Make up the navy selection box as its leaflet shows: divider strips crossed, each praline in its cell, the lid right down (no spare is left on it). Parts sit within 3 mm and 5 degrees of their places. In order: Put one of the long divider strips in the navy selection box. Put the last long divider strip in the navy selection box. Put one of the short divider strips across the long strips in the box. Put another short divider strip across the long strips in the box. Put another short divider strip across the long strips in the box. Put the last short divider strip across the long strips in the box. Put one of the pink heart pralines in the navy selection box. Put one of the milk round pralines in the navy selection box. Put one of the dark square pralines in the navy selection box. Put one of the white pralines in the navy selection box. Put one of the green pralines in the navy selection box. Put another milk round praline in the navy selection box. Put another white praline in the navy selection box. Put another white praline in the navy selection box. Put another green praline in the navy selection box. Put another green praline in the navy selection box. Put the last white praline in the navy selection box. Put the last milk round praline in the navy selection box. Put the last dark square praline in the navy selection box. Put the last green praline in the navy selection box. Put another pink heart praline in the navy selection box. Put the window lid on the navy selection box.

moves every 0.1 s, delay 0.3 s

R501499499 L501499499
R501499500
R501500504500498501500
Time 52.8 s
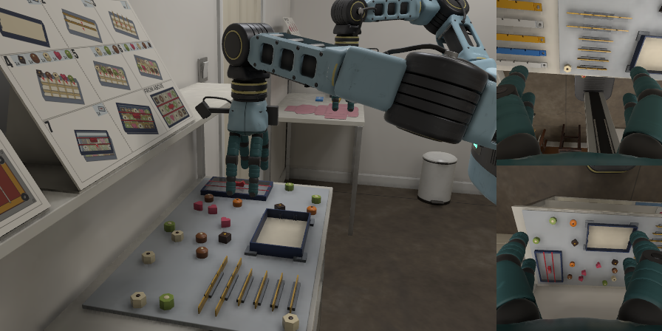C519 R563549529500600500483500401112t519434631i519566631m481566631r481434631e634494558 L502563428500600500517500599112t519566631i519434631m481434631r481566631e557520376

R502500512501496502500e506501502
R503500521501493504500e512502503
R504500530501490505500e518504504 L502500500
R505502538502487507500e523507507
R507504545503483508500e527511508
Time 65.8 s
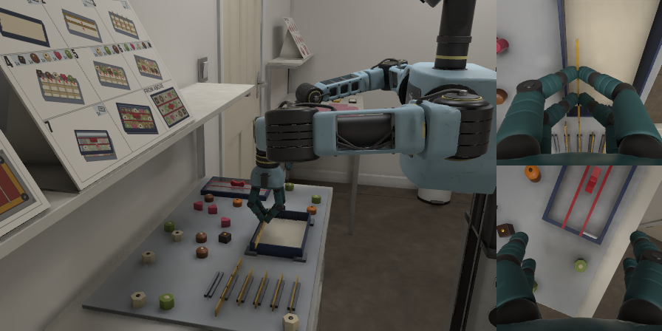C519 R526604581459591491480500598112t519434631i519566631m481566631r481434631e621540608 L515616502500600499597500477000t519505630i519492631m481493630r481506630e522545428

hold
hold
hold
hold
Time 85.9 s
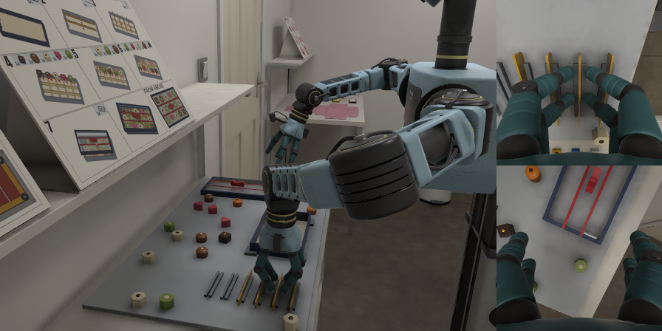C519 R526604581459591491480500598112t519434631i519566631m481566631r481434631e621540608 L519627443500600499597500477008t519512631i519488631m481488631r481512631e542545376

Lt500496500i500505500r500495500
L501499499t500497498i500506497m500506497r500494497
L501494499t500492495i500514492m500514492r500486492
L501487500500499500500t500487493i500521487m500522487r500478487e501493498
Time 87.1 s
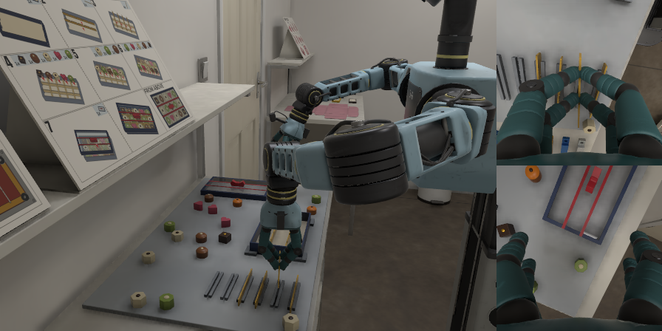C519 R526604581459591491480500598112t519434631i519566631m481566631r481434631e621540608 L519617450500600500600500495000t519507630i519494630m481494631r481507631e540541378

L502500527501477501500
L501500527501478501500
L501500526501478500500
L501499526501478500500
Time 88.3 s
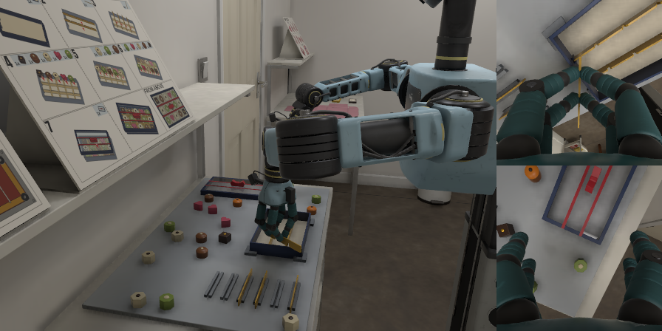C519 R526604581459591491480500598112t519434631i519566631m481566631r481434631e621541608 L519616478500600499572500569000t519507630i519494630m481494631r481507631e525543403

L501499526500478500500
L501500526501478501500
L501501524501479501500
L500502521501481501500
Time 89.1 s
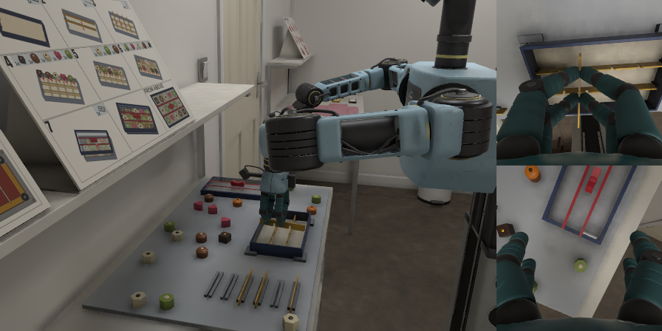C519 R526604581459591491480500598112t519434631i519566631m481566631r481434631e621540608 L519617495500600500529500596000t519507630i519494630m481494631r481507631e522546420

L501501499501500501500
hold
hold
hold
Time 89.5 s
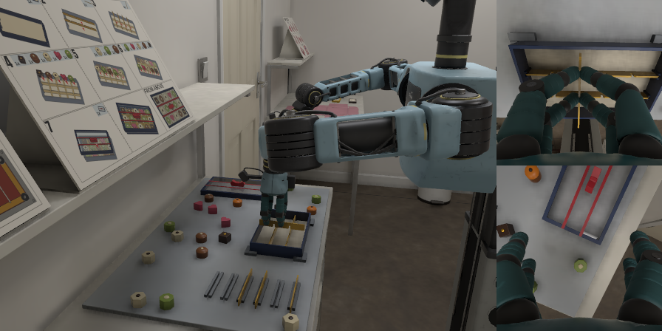C519 R526604581459591491480500598112t519434631i519566631m481566631r481434631e621540608 L519619498500600499522501597000t519507630i519494630m481494631r481507631e522547423

L499499499
L499500499500499500500
L499502498
L500504498
L500505499
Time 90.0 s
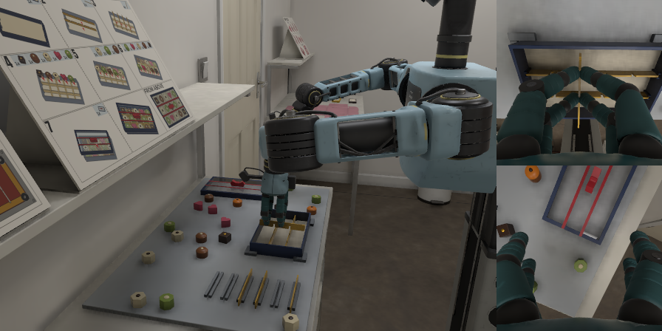C519 R526604581459591491480500598112t519434631i519566631m481566631r481434631e621540608 L519619497499600500523500597000t519507630i519494630m481494631r481507631e522547423

L500506499
L501506499
L501506499
L501506499
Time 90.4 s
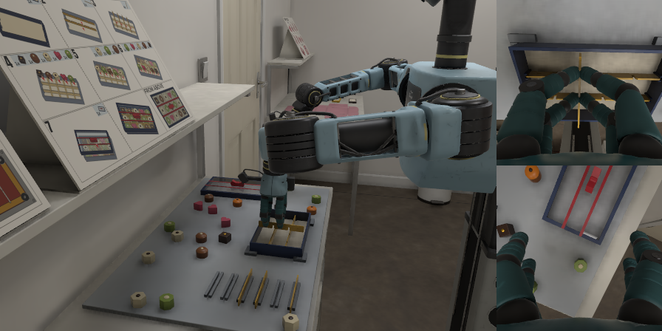C519 R526604581459591491480500598112t519434631i519566631m481566631r481434631e621540608 L518620497500600500522500598000t519507630i519494630m481494631r481507631e522548423

L500506499
L501506499
L501506499
L501506499501500500500
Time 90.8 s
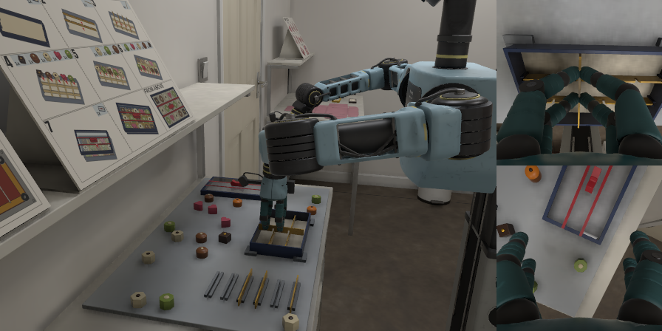C519 R526604581459591491480500598112t519434631i519566631m481566631r481434631e621540608 L518622497499600500522500598000t519507630i519494630m481494631r481507631e522549423

L501506499
L501506499
L500506498
hold
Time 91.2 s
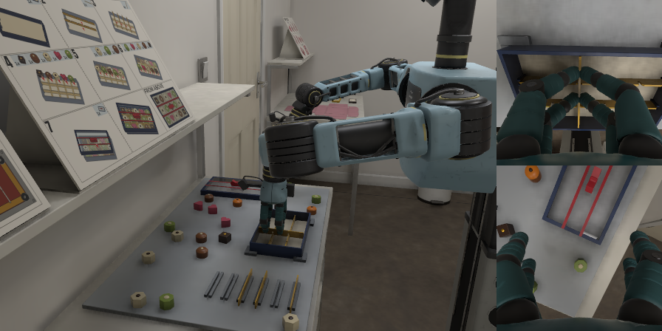C519 R526604581459591491480500598112t519434631i519566631m481566631r481434631e621540608 L518624497500600500522500598000t519507630i519494630m481494631r481506631e522550423

hold
L501500499
hold
Lt500489495i500520488m500521487
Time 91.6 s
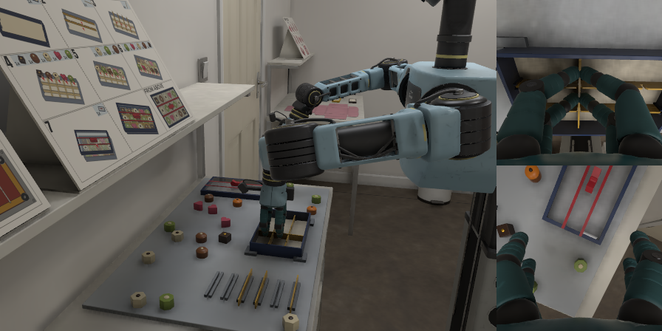C519 R526604581459591491480500598112t519434631i519566631m481566631r481434631e621540608 L518626497500600501522500598000t519507630i519494630m481494631r481506631e522551423

Lt500492496i500516492m500517491r500484491
L501499499t500497499i500505498m500506498r500494498
Lt500501500i500499500m500499500r500501500
Lt500503500i500497500m500497500r500503500
L501498499t500505500i500495500m500495500r500505500
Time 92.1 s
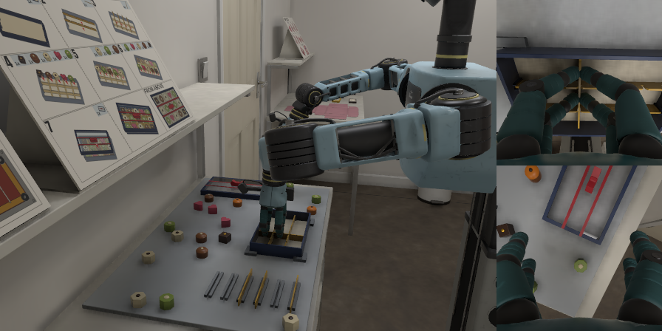C519 R526604581459591491480500598112t519434631i519566631m481566631r481434631e621540608 L518627497500600501522500598000t519507630i519494630m481494630r481507631e522551423

L501496499t500507501i500493500m500493500r500507500
L501492498t500504501
L501484496499502500500
L501477493499505500500r500501500
L502477486500511500500
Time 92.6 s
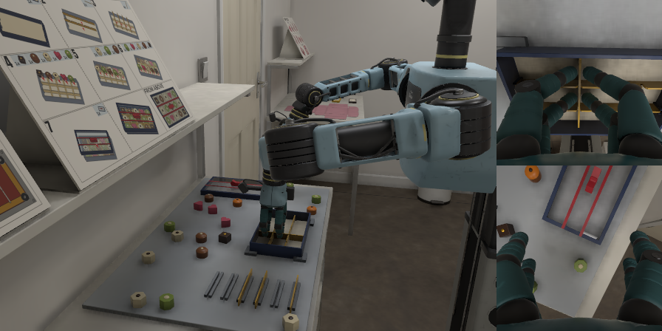C519 R526604581459591491480500598112t519434631i519566631m481566631r481434631e621540608 L518626497500600501522499598008t519513630i519489631m481489631r481512631e522551423

L504481479500516500500
L505488473500521500500t500501500
L505493471499523500500
L505497470499523500500
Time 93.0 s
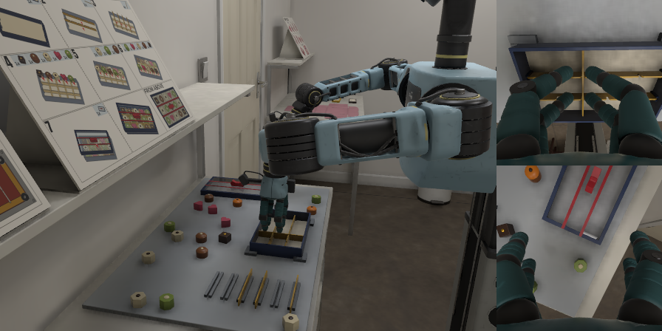C519 R526604581459591491480500598112t519434631i519566631m481566631r481434631e621540608 L518620496500600500527500596013t519514631i519485631m481485631r481515631e522548421

L505499470499523499500
L505500470500523499500
L505500470500524499500e507493474
L506500470500523500500
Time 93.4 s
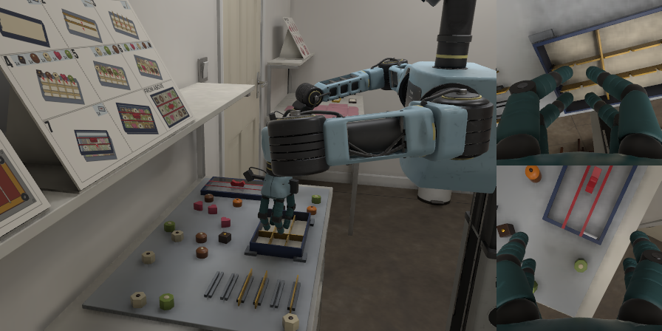C519 R526604581459591491480500598112t519434631i519566631m481566631r481434631e621540608 L520617486499600500551500586014t519515631i519485631m481485631r481515631e523545411

L506499470499523500500
L506499470499523500500
L505499470500524500500
L505500470500524499500
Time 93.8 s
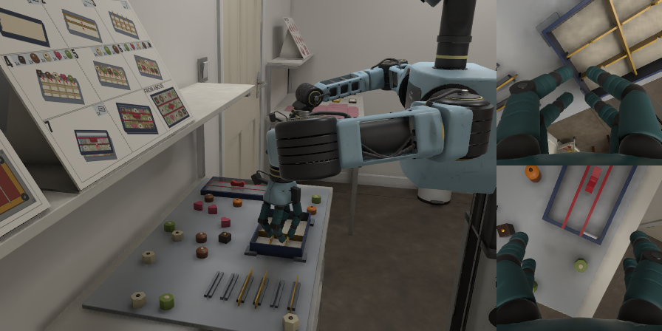C519 R526604581459591491480500598112t519434631i519566631m481566631r481434631e621540608 L521617476499600500573500569014t519515631i519485631m481485631r481515631e525543402

L505500470500523499500
L505500470499523500500
L505500470499523500500
L506500470499523500500
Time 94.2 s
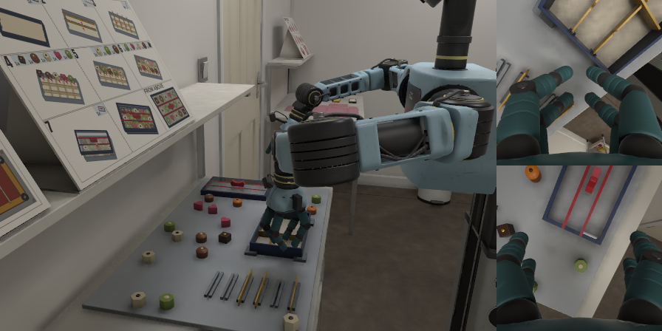C519 R526604581459591491480500598112t519434631i519566631m481566631r481434631e621541608 L523616466499600501589500546014t519515631i519485631m481485631r481515631e530542392

L506500470499523500500
L505500471500523500500
L505501471500523500500
L505503472500522499500
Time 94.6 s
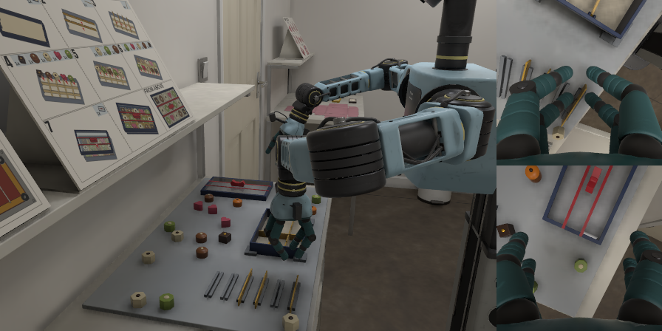C519 R526604581459591491480500598112t519434631i519566631m481566631r481434631e621541608 L525616456500600500598500519014t519515631i519485631m481485631r481515631e536542383

L505505475499520500500
L504509481499515500500
L503511487499510500500
L502509493
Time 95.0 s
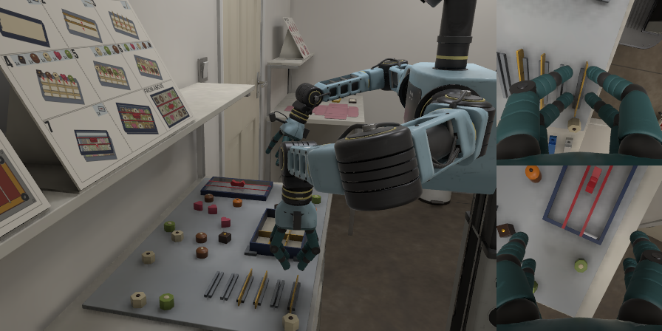C519 R526604581459591491480500598112t519434631i519566631m481566631r481434631e621541608 L526617446500600501600501492014t519515631i519485631m481485631r481515631e544542374

L501505497500502500500
L501501499500501500500
hold
hold
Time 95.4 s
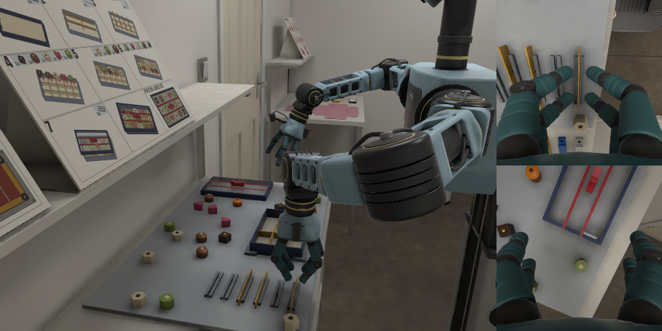C519 R526604581459591491480500598112t519434631i519566631m481566631r481434631e621541608 L527620441500600500597500478014t519515631i519485631m481485631r481515631e548543371

L500507500e496498503
L500514501
L500518501
L501517501
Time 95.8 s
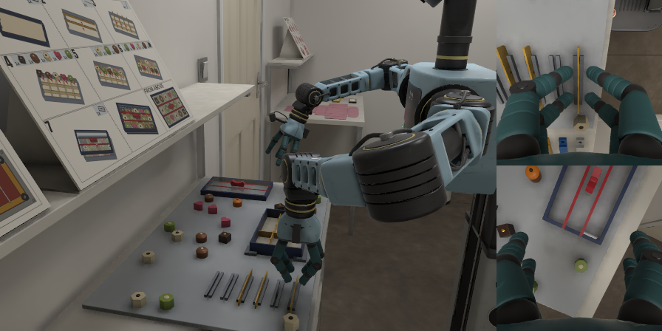C519 R526604581459591491480500598112t519434631i519566631m481566631r481434631e621541608 L527620441500600500597500477014t519515631i519485631m481485631r481515631e548543371

L501511500
hold
hold
hold
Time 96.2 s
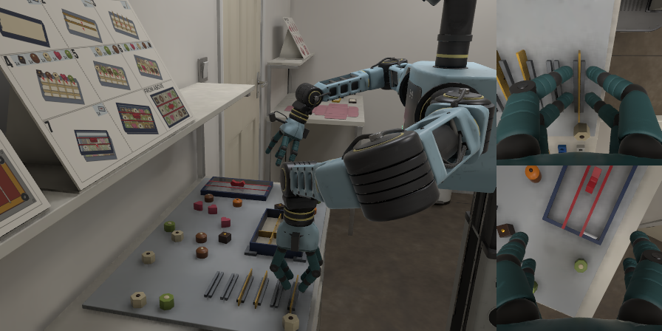C519 R526604581459591491480500598112t519434631i519566631m481566631r481434631e621540608 L527626441500600500597500477014t519515631i519485631m481485631r481515631e546543372

Lt500495500i500505500m500505500r500495500
L501500499
Lt500495500i500505500m500505500r500495500
Lt500495500i500505500m500505500r500495500
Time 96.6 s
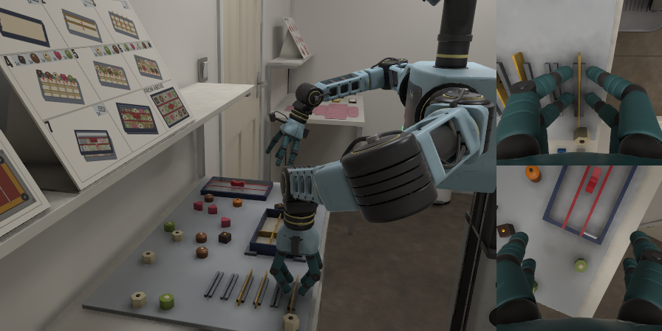C519 R526604581459591491480500598112t519434631i519566631m481566631r481434631e621540608 L527627441500600500597500477014t519515631i519485631m481485631r481515631e545544373

L501500500t500495500i500505500m500505500r500495500
Lt500495500i500505500m500505500r500495500
Lt500498499i500504498m500504498r500496498
L500499500t500493496i500512494m500512494r500488494
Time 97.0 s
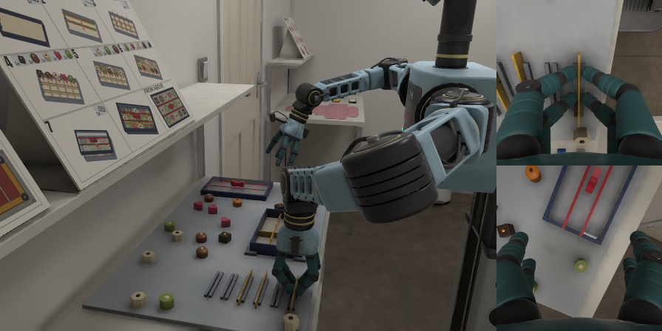C519 R526604581459591491480500598112t519434631i519566631m481566631r481434631e621540608 L527627441500600500597500477002t519509631i519491631m481491631r481509631e546544373

L500494499t500488493i500520489m500520489r500480489
L501486500500499500500t500486493i500521488m500521488r500479488
L500476506500495500500t500487493
L500472513500491500500
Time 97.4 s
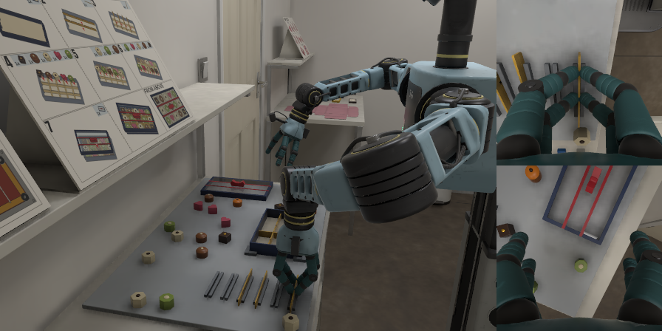C519 R526604581459591491480500598112t519434631i519566631m481566631r481434631e621540608 L527627441500600500597500477000t519507631i519493631m481493631r481507631e545544373

L499475522500485500500
L499482527500481500500
L498490531500479500500
L497495532500478500500
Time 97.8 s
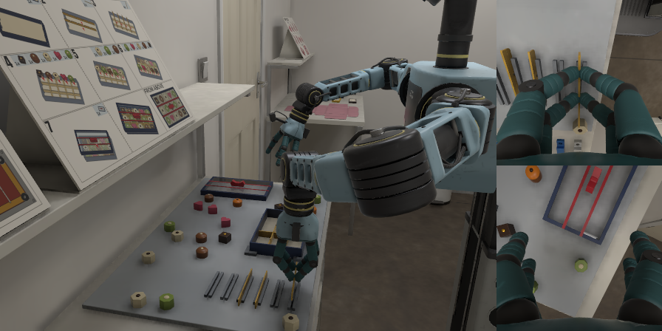C519 R526604581459591491480500598112t519434631i519566631m481566631r481434631e621540608 L527619444500600500599500483000t519506630i519493631m481494631r481506631e545542373

L498498533500478500500e475498530
L498499533501478500500
L498499532501478500500
L498499532501477500500
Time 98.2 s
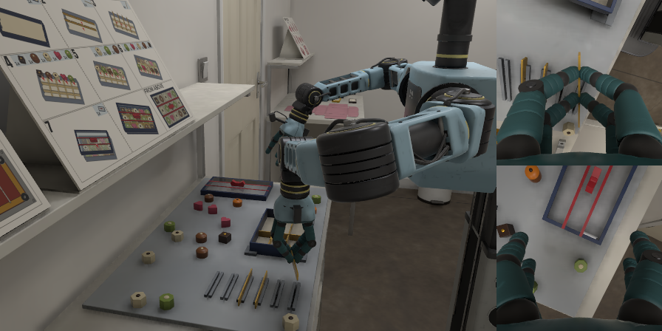C519 R526604581459591491480500598112t519434631i519566631m481566631r481434631e621540608 L526616455500600499600500508000t519506630i519493631m481494631r481506631e538541380

L498500532501477501500
L498500532501477501500
L498500532500478500500
L498499532500478500500
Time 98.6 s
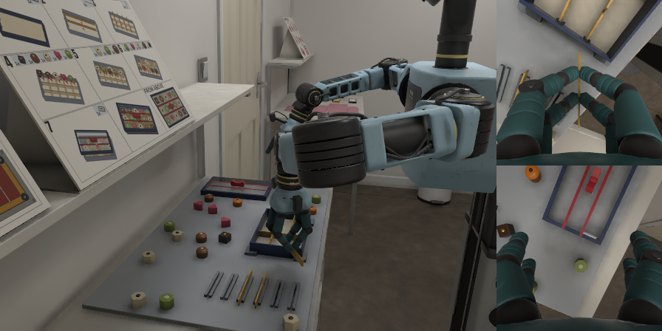C519 R526604581459591491480500598112t519434631i519566631m481566631r481434631e621540608 L525616466501600500594500535000t519506630i519493631m481494631r481506631e530541391

L498499532501478500500
L498500532501478501500
L498499532501478501500
L498499532501477501500
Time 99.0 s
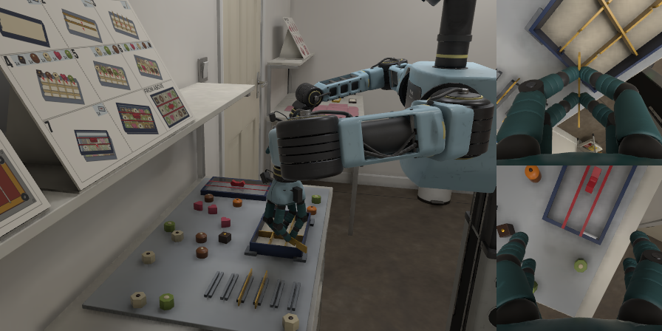C519 R526604581459591491480500598112t519434631i519566631m481566631r481434631e621540608 L524616477501600499581500558000t519506630i519493631m481494631r481506631e525543402

L498499532501477501500
L497500531501477500500
L497500531500478500500
L498500531500478500500e499502532
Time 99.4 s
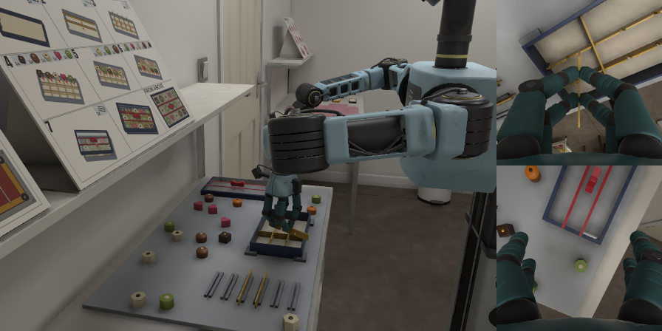C519 R526604581459591491480500598112t519434631i519566631m481566631r481434631e621540608 L523616489500600500563500578000t519506630i519493631m481494631r481506631e523545413

L498501530501479501500e500501531
L498502526501481501500
L499505519501486501500
L500507513501491501500
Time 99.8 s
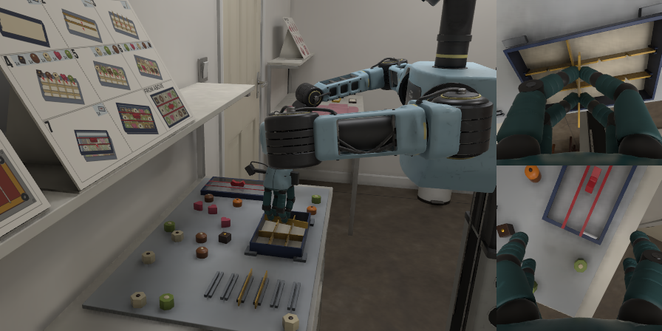C519 R526604581459591491480500598112t519434631i519566631m481566631r481434631e621540608 L521616500501600499540500592000t519506630i519493631m481494631r481506631e522546424

L500506506
hold
L501501499500499500500
L501500499
